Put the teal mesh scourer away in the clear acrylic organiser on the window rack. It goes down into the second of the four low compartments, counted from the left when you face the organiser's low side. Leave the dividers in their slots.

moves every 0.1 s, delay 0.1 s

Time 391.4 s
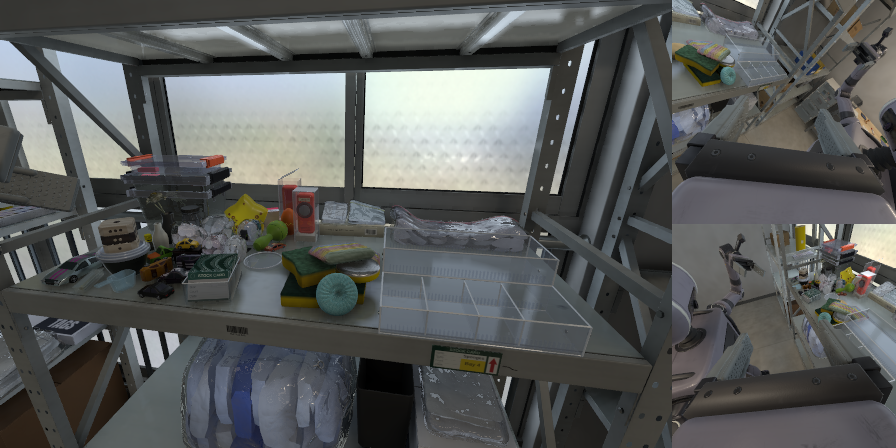C519 R565491290412533534535497594094e628540249 L452509302590530533543460419094e372557270

hold
R497503504499502499500
R491508509498504499494
R483516518496508497500
R476524526493512496500
R471528531492515495500
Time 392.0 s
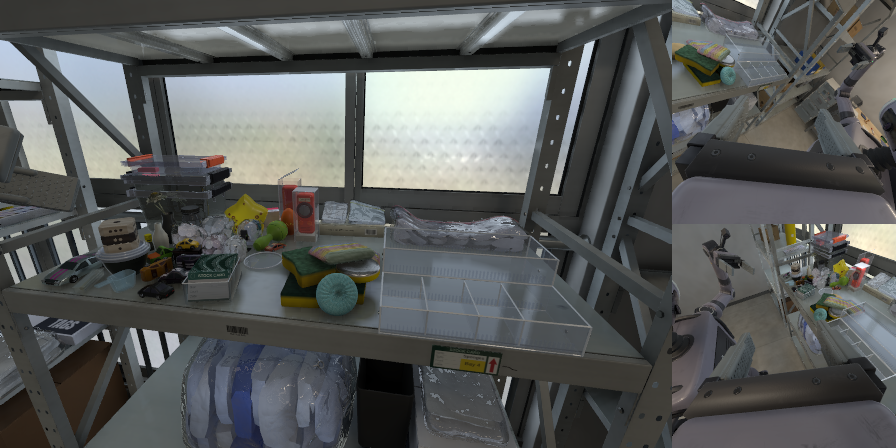C519 R559496296416538540543500590088e627540250 L452509302590530533543460419094e372557270

R469530533493515494500
R468531534493515494500
R469532534492516495500
R469531534492517495500
R469531533492516495500
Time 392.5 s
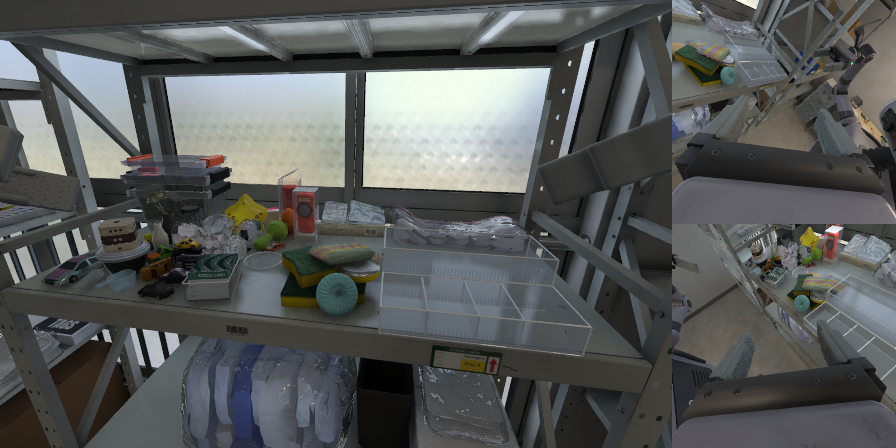C519 R543512314434552554567507574088e622537258 L452509302590530533543460419094e372557270

R469531533492516494500
R469531533492516494500
R469531533492517494500
R469531533492517495500
R469531532492516495500
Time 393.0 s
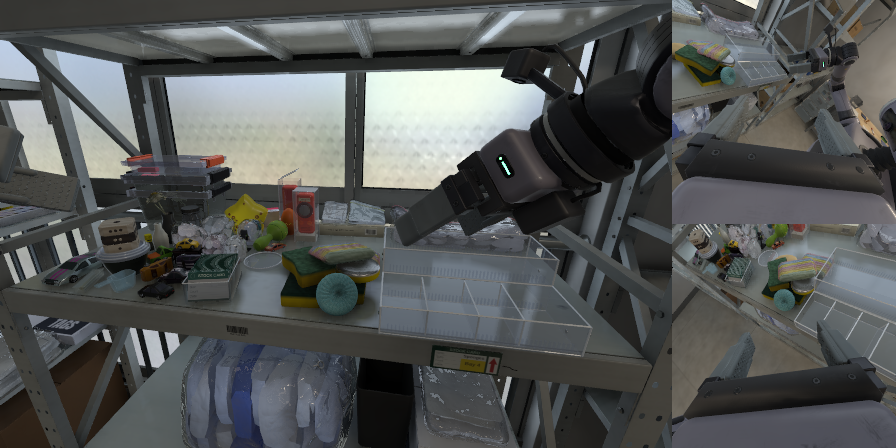C519 R526529332458567561587509549088e607531272 L452509302590530533543460419094e372557270

R469531532492516494500
R469531532492516494500
R469531532492516495500
R471530530493516495500
R472528529493515494500
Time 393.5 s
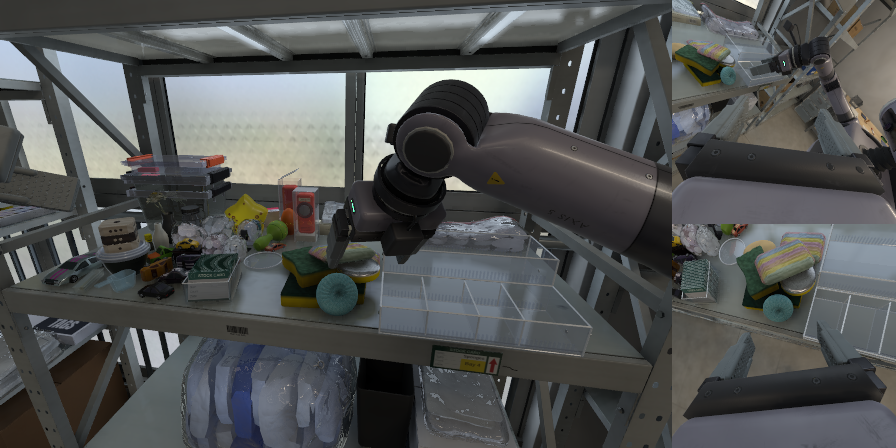C519 R511544348481578559597506524088e581528285 L452509302590530533543460419094e372557270

R477523523494513495500
R483516516496510497500
R492509509498506499500
hold
R500501501500500500500
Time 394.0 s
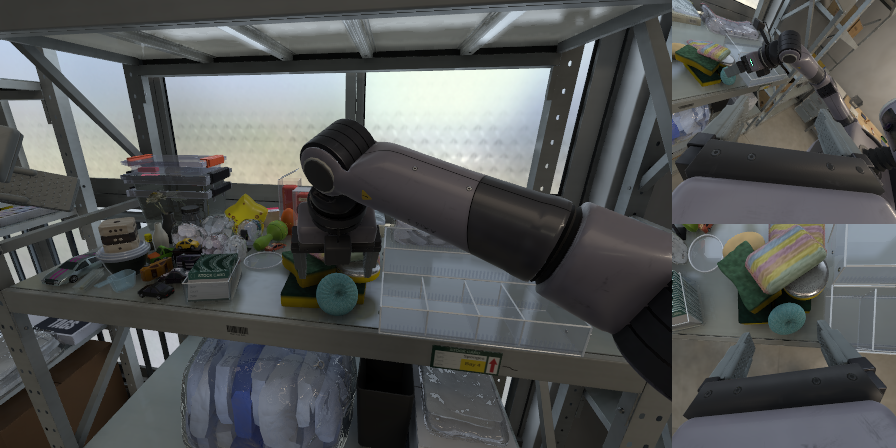C519 R500554358498585553600500504088e556528287 L452509302590530533543460419094e372557270

hold
hold
R500503502500499500500
R501509505500498500500
R502516508499497500500
R503521511499495500500
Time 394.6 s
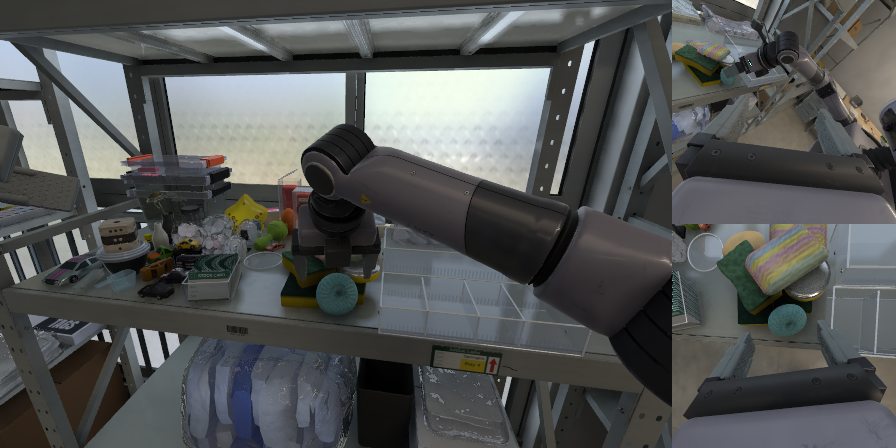C519 R500556360497584553600500505088e556529287 L452509302590530533543460419094e372557270

R501522511500496500500
R501519510
R499515508
R499512507500500500470
R500509506
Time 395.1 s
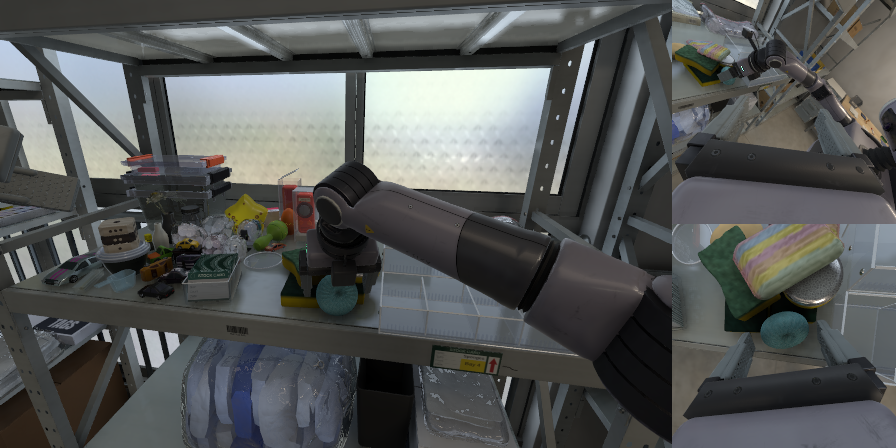C519 R501566365495585553600500510088e555535288 L452509302590530533543460419094e372557270

R500505504
hold
R500501500
hold
hold
hold
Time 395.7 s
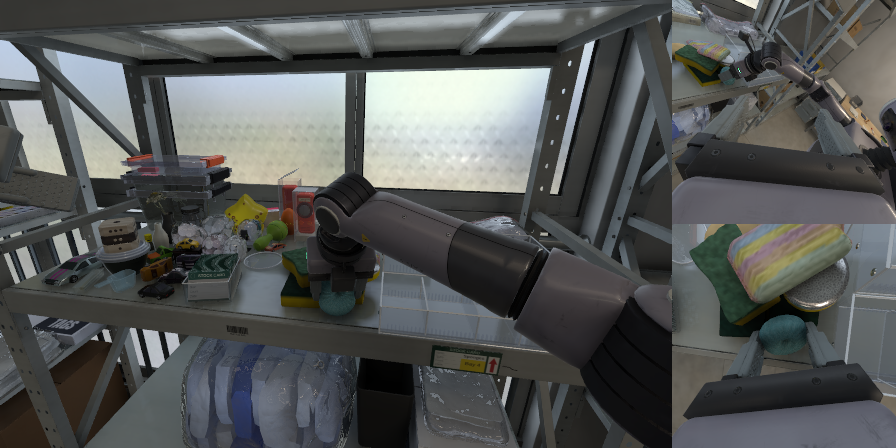C519 R501569367495585553600500510059e554536288 L452509302590530533543460419094e372557270

hold
R500492498
R502483496500498500500
R507472495498491496500
R513467495497483492500
R520472494496477490500
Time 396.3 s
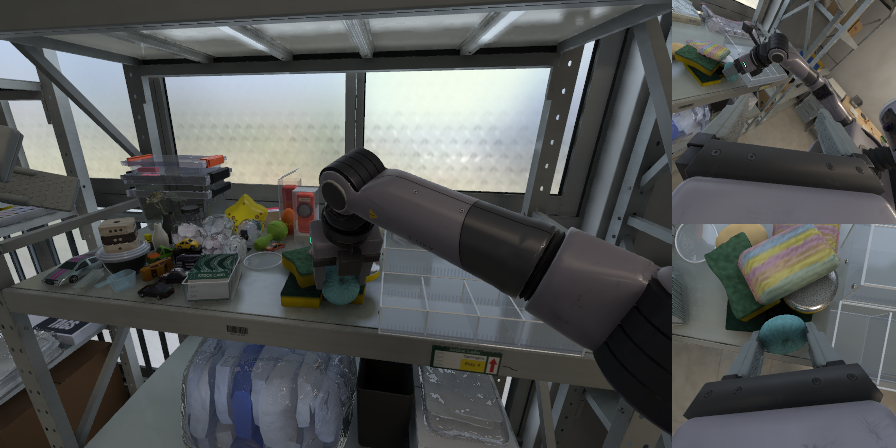C519 R503560365494586551598496519059e555532288 L452509302590530533543460419094e372557270

R528482494495474489500
R533491495494474488500
R534498495494473488500
R535501494494473488500
R537503494495473488500
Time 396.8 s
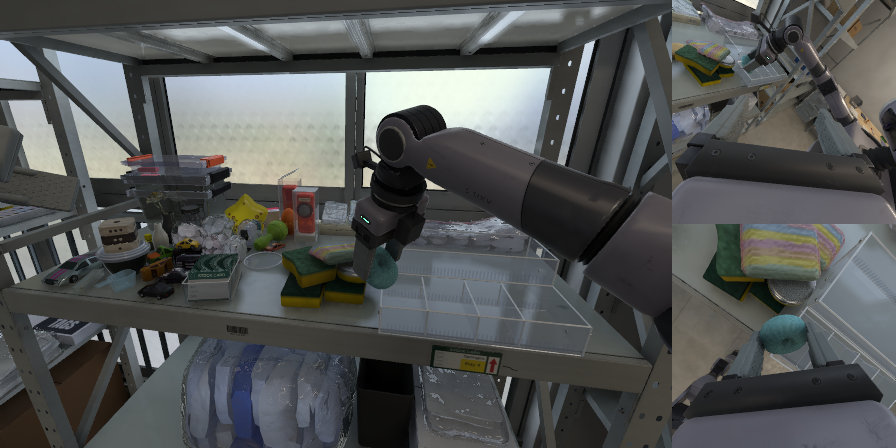C519 R519554362491592538575481563059e564527287 L452509302590530533543460419094e372557270

R537503494495473488500
R537503494494473488500
R535502495495475489500
R532502496496478490500
R525502496496483492500
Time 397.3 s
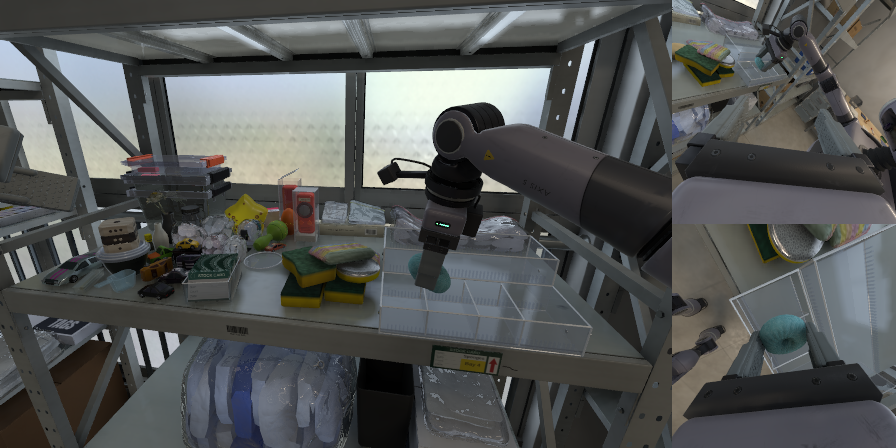C519 R538555359496596527533476591059e574527286 L452509302590530533543460419094e372557270

R516501497497488495500
R508500499
hold
R500500500500500499500
hold
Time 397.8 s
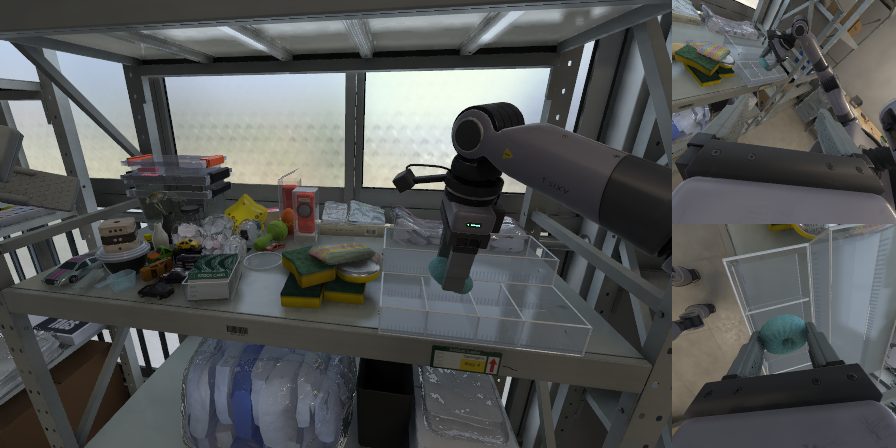C519 R544555358499597523518478596059e576527285 L452509302590530533543460419094e372557270

R500502501
R501508502497500500500
R502515504495500501500
R502519504495500501500
R502520503496500500500
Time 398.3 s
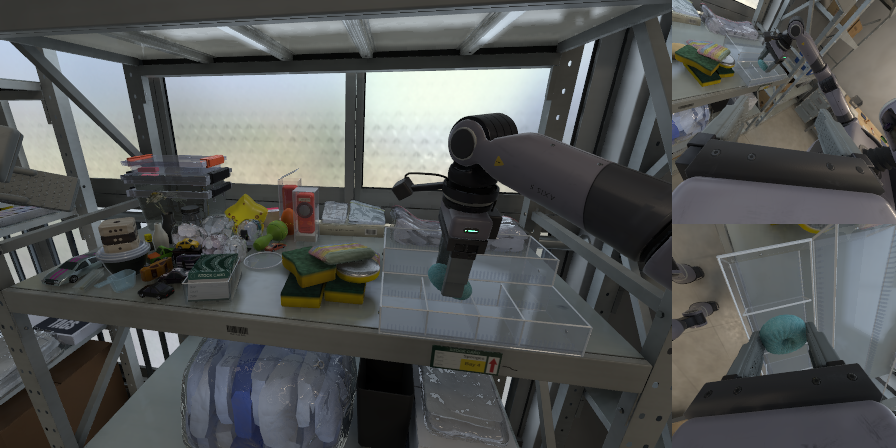C519 R545560359498598518517482597059e574528286 L452509302590530533543460419094e372557270

R501520502497500500500
R499519501498500500500
R499517500498500500500
R500514500
R500509500499500500500
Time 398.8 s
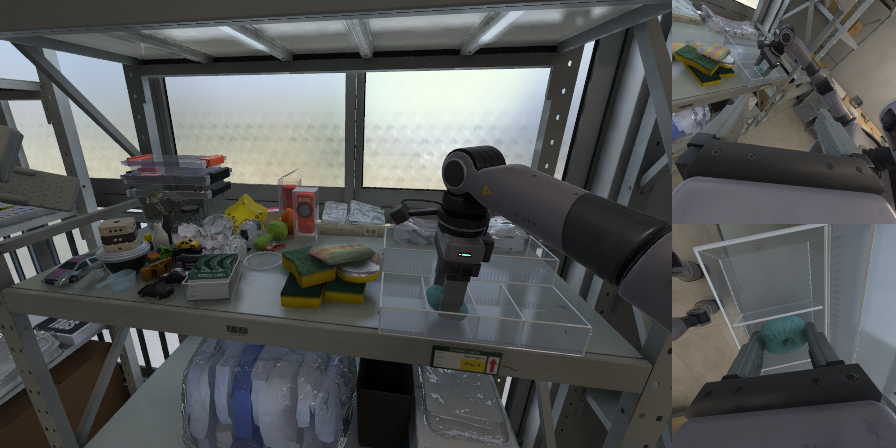C519 R545570360498599513517487598059e571533288 L452509302590530533543460419094e372557270

hold
R500500500
hold
R500500500500500500515
R500500500
hold
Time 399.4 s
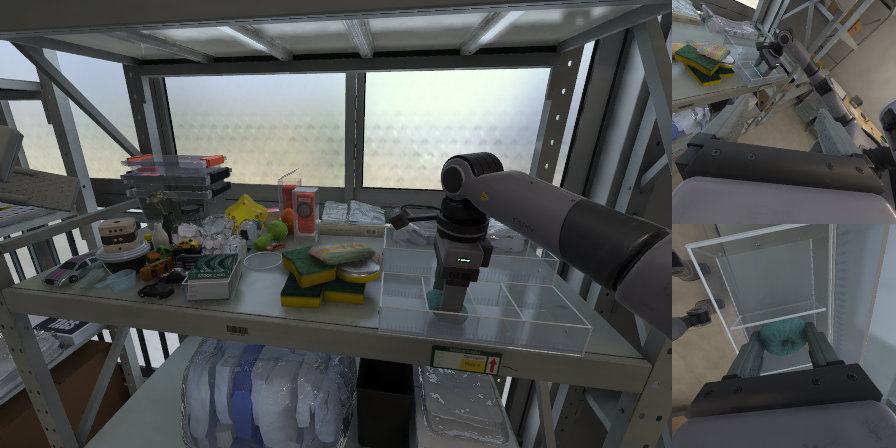C519 R545571360498599513517488598059e571534288 L452509302590530533543460419094e372557270

hold
R500499500
R500493499
R500485498
R501477497
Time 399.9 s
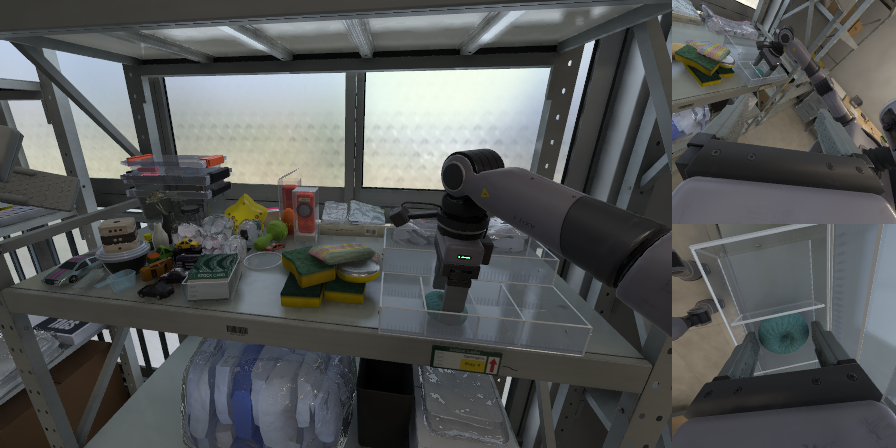C519 R545569360498599513517488598074e571533288 L452509302590530533543460419094e372557270

R500473497
R498471495501500499500
R494471492503500498503
R488470488508500495500
R481471486512500492515
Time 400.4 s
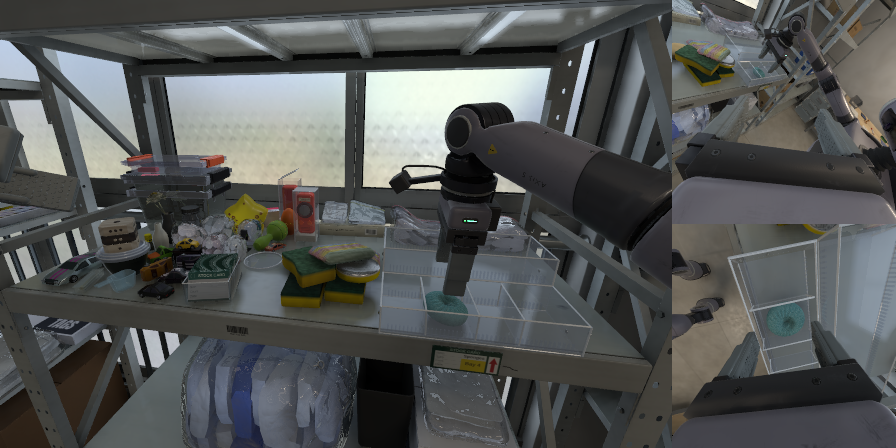C519 R544556357500599515517486597074e570526286 L452509302590530533543460419094e372557270

R475475487513500491500
R473480490513500492505
R477487493510500494500
R485492496507500496500
R493497499
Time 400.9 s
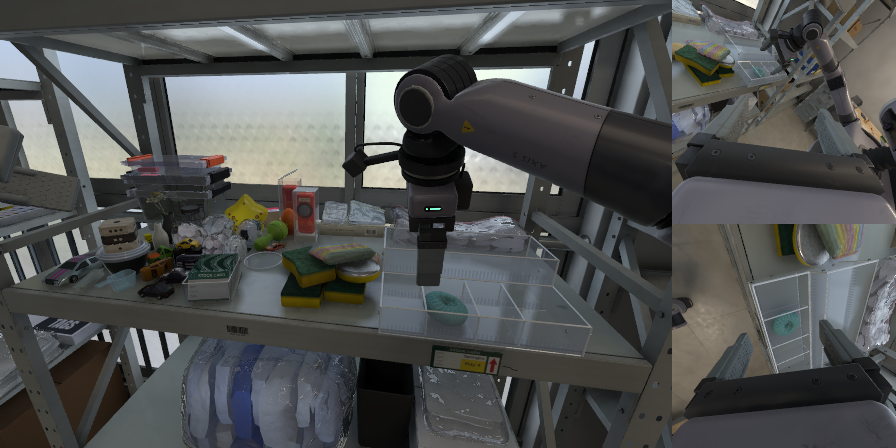C519 R531544351514592537513461591094e572519284 L452509302590530533543460419094e372557270

R497499500501500499500
hold
hold
hold
hold
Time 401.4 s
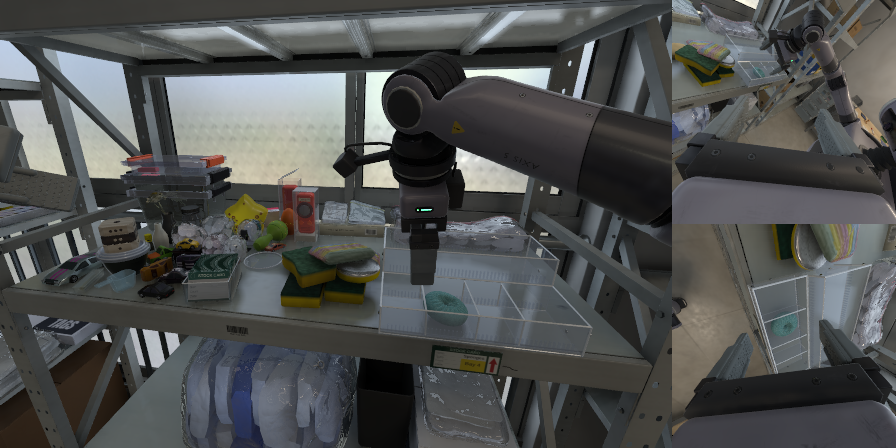C519 R530543351516591539513459590094e571518283 L452509302590530533543460419094e372557270

hold
hold
hold
hold
hold
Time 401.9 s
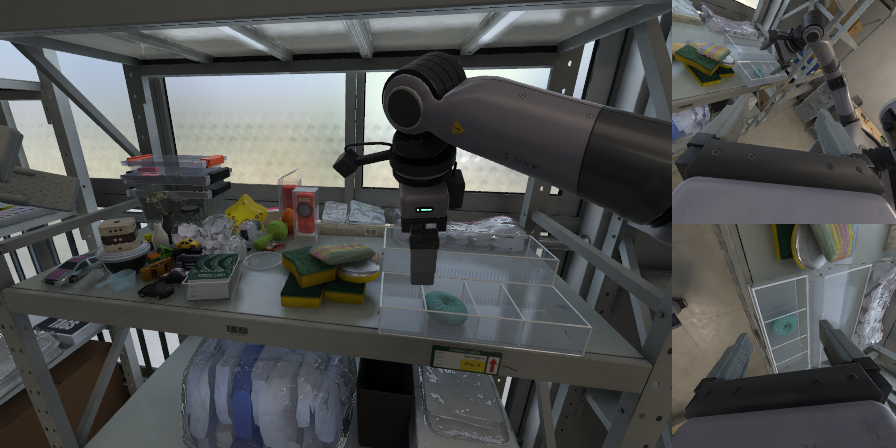C519 R530543351516591539513459590094e571518283 L452509302590530533543460419094e372557270

done
